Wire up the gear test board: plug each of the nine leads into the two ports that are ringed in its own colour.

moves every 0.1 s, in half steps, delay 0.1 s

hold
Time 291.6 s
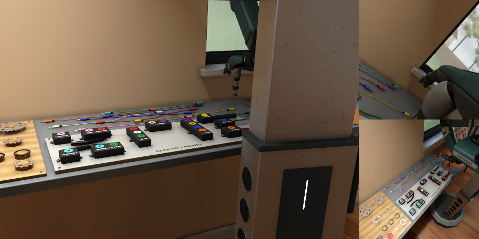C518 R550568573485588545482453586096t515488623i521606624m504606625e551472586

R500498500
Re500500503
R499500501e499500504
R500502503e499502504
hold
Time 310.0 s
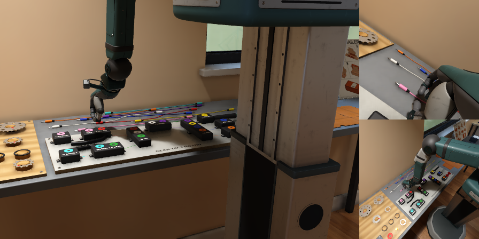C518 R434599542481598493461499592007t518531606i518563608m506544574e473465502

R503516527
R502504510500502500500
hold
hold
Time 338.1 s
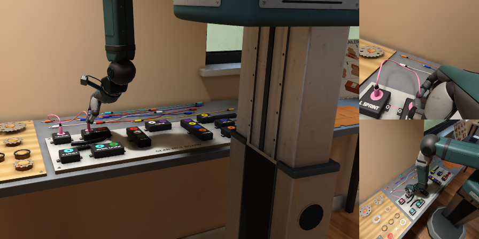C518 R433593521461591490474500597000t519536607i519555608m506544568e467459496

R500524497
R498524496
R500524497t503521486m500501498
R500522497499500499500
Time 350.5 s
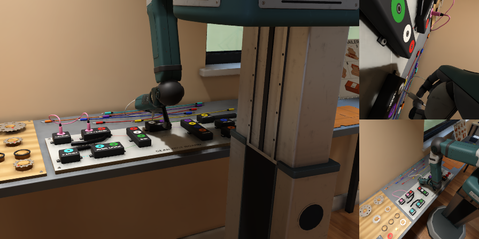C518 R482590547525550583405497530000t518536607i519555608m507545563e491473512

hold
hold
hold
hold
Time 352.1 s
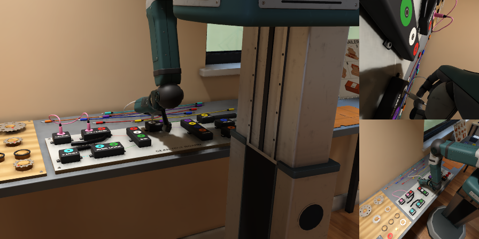C518 R482592547524550583404497529000t517536606i519555609m507545563e490476511

R498506487
R499506492497500500500i501493496
R501504496488504505500t502507497i502492495
R503504500476510509500t502508496i502491494
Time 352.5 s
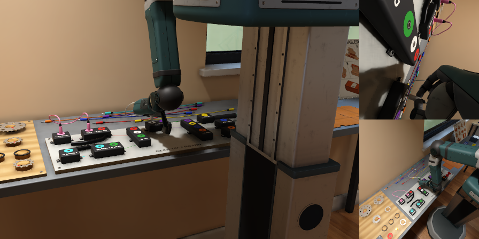C518 R481593545523551583404497529000t516536606i519555609m507545563e490476511

R503504503475510507500t502507497i502492495
R500502506481508507500t501508496i501491495
R500502503489506504500t502509495i502490494
Rt502508496i502491495
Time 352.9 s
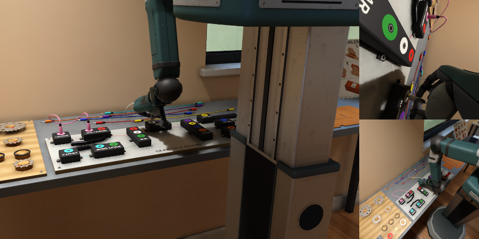C518 R481594545525564573406497535000t516536606i519555609m507545563e490470512

Rt501507497i501492496
R500502500t501508496i499491495
R501500501496502502500t501507497i499492495
R502500504482512511500t501502499i501497498
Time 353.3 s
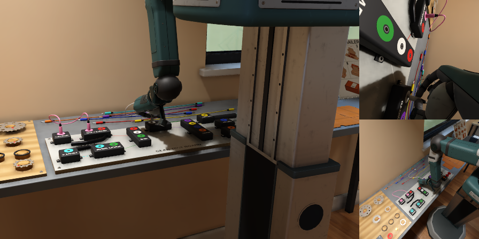C518 R481594545526566571407497536000t516536606i519555609m507545563e490469512

R502500507466524521500t501499500i502501500
R503494508453536526500t501496500i503503500
R503488508449542527500t501495501i502505500
R503484505459538522500t500496500
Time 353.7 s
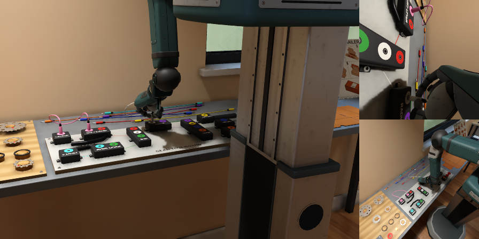C518 R482594545526582551414496551001t516535606i520556609m507545563e492462513

R502486504470528516500t501500500i499504499m500499504
R500492503483516507500m500498508
Rt501504500i498494499m500499512
Rt500504501i498495500m500500508
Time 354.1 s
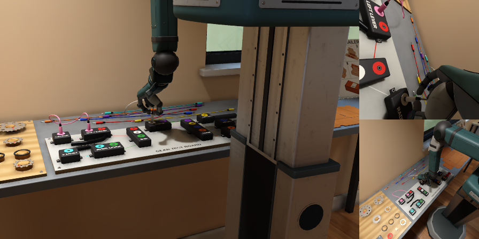C518 R482592545524594525427500569005t517533606i521561608m507544566e494453513

Rt500504501i499495500
Ri500495500
Rt500502500i500495500
R500500500500500500500t500498499i500499499
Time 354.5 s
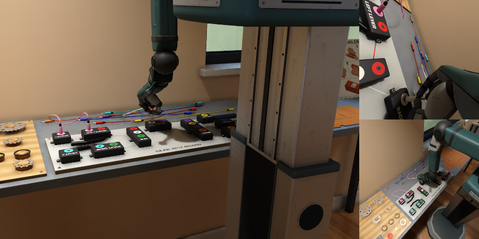C518 R482592545524594525428500569000t517537607i519555609m507544574e494453513

Rt501507495i502491495m500500499
Rt503517489i504483488m500500497
Rt503520488i504481487
R498504496t503520487i504481486m500500497
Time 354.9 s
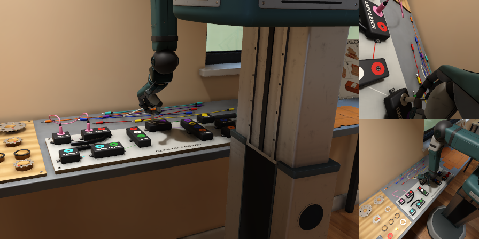C518 R482592545524594525428500569000t518536606i520554608m507544573e494453513

R497508495t503521486i504481486m500500497
R498514496i505480485m500500497
R500516497t504522485m500500497
R500518497m500500497
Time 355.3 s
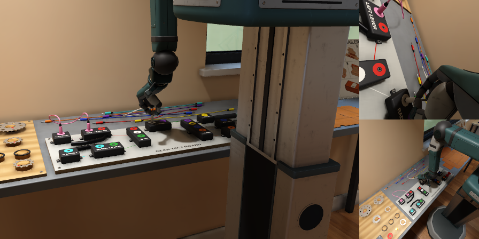C518 R482593545523594525427500569000t517537606i519554608m507544568e493454513

R503518497
R503524497m500500497
R504528496
R502528494
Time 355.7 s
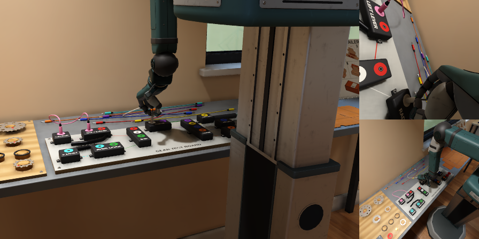C518 R482593545523594525428499569000t517536606i519554608m507544566e493455513

R502524494m500501498
R501518496
R503512497t504522487
R501508499t503517491i503485491m500500502
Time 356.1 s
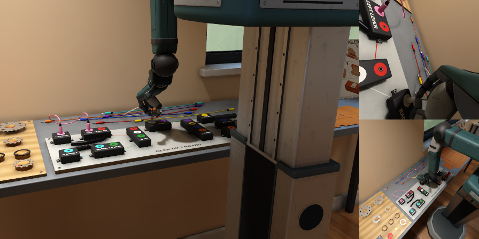C518 R482594545523594525428499569000t517536606i519554607m507545563e493455513

R501504499t502506497i501497497m500499506
R500496494500498500500t500497500i499506500m500497509
R498486493t501496501i499508500m500499506
R497484495t500495501i499508500
